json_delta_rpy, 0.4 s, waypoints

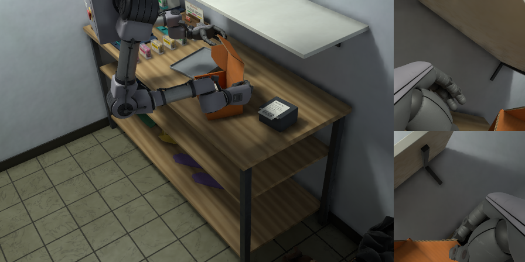R 433 -128 195, 49 83 -26, 86 -51 0, 0, tips 15 41 124, 21 52 126, 5 52 125, -11 52 121, -28 48 109. L 475 212 212, 26 -92 -29, -95 -20 -23, 40, tips 15 -19 124, 23 -74 125, 5 -74 125, -13 -75 121, -34 -75 110. Base. Camera -238 -1514 1205, 25 74 -63, 93 -36 -6

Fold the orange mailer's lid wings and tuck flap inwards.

{"right": {"position": {"x": -0.2, "y": -0.5, "z": 0.2}, "rotation": {"roll": 0.1, "pitch": 0.1, "yaw": 0.0}, "thumb": {"thumb_x": 5.8, "thumb_y": 35.9, "thumb_z": -20.6}, "index": {"index_x": -2.0, "index_y": -22.6, "index_z": -11.7}, "middle": {"middle_x": 0.0, "middle_y": -7.9, "middle_z": -3.7}, "ring": {"ring_x": 0.8, "ring_y": -5.0, "ring_z": -2.1}, "little": {"little_x": -0.2, "little_y": -0.1, "little_z": 0.0}}, "left": {"position": {"x": 20.8, "y": -40.8, "z": -1.8}, "rotation": {"roll": 0.0, "pitch": 0.2, "yaw": -0.6}, "grip": 0.42, "thumb": {"thumb_x": -0.8, "thumb_y": 0.2, "thumb_z": 0.0}, "index": {"index_x": 0.0, "index_y": -0.5, "index_z": 0.1}, "middle": {"middle_x": 0.0, "middle_y": -0.1, "middle_z": 0.0}, "ring": {"ring_x": 0.2, "ring_y": -0.1, "ring_z": 0.0}, "little": {"little_x": 0.4, "little_y": -0.2, "little_z": 0.0}}, "base": {"forward": -0.2, "left": -0.1, "turn_left": 0.0}}
